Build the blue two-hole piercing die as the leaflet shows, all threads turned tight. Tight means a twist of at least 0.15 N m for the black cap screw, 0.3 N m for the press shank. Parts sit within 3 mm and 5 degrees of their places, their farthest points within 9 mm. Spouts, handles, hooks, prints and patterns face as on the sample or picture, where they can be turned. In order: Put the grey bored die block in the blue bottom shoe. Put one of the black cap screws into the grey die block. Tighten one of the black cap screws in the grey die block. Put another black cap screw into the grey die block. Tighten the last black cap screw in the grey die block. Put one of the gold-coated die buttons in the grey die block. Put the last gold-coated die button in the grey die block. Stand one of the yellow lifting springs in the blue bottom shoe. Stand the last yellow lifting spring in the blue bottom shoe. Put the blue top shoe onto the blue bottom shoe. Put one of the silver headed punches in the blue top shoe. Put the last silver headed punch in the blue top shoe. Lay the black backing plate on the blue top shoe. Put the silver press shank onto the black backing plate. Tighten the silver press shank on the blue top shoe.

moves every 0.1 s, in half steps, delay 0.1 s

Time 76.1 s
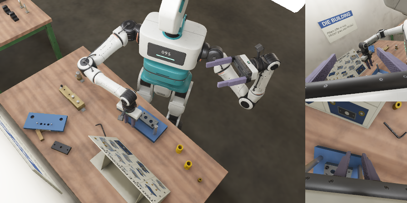C557 R487800399501600500416501555035e429740451 L576698410403515480483522596128e648762423

R398498513500464502500
R400500517500462500500
R401500522500462500500
R402498526500464500500
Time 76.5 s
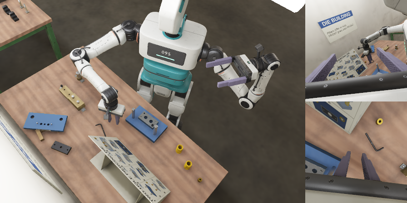C557 R462800402501600500403501526035e418738463 L576698410403515480483522596128e648762423

R404498530500464500500
R404500536500464502500
R406500541500464502500
R407498543500464500500
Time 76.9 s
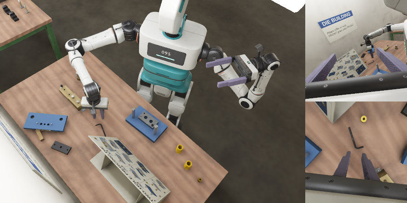C557 R440800409501600500400501499035e410736478 L576698410403515480483522596128e648762423

R411498548500464500500
R412498552500462502500
R416498554500462502500
R419498559502464500500
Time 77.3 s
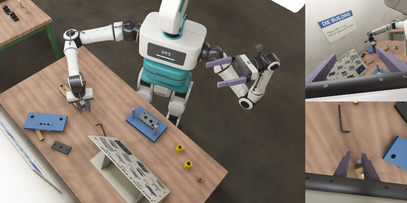C557 R422800418501600500403501475035e405734493 L576698410403515480483522596128e648762423

R422500564502464500500
R423500568500464500500
R427498573500464500500
R432498576500464502500
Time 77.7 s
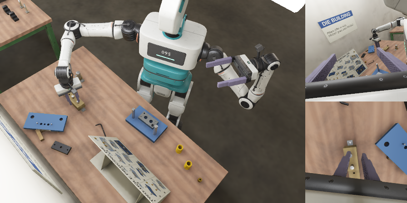C557 R405799432501600500414501449035e404731509 L576698410403515480483522596128e648762423

R436498576500462502500
R437498581500462500500
R439500581500464500500
R441500581500466500500
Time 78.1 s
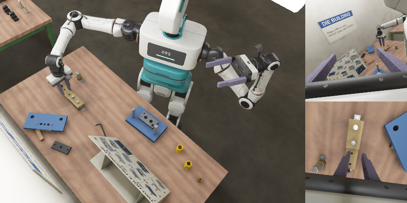C557 R388799451500600500434500425035e406727524 L576698410403515480483522596128e648762423

R446500576502468500500
R460498556502474500500
R475498536500482500500
R487500518
